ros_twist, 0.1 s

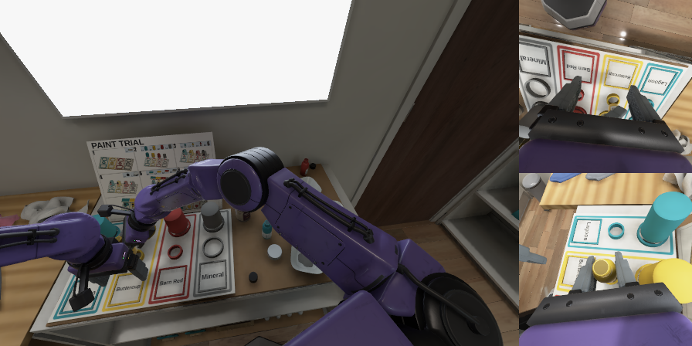R 551 198 105, 6 70 -71, 100 -9 0, 35. L 439 178 144, 0 0 -100, 35 94 0, 83. Base. Camera 122 -37 684, 63 -34 -70, -47 -88 0

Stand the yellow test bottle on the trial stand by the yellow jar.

right_twist: {linear: {x: -0.002, y: -0.002, z: -0.008}, angular: {x: 0.00, y: 0.00, z: 0.00}}
right_gripper: {position: 0.025}
left_twist: {linear: {x: 0.000, y: 0.000, z: 0.000}, angular: {x: 0.00, y: 0.00, z: 0.00}}
left_gripper: {position: 0.083}
cmd_vel: {linear: {x: 0.000, y: 0.000}, angular: {z: 0.00}}
